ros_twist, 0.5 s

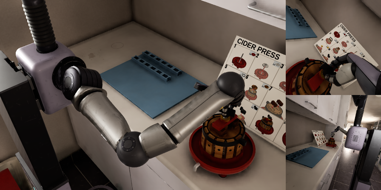R 396 -462 208, -3 13 -99, 97 25 0, 18, tips 11 23 104, 19 54 105, 5 53 105, -8 36 47. Base. Camera -231 -887 868, 46 63 -63, 78 -63 -7

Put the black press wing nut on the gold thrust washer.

twist: {linear: {x: -0.003, y: 0.000, z: 0.000}, angular: {x: -0.01, y: -0.01, z: -1.74}}
gripper: {position: 0.004}
thumb: {thumb_x: -0.002, thumb_y: -0.016, thumb_z: 0.005}
index: {index_x: 0.002, index_y: 0.011, index_z: 0.004}
middle: {middle_x: 0.000, middle_y: 0.006, middle_z: 0.002}
ring: {ring_x: 0.000, ring_y: 0.000, ring_z: 0.000}
cmd_vel: {linear: {x: 0.000, y: 0.000}, angular: {z: 0.000}}
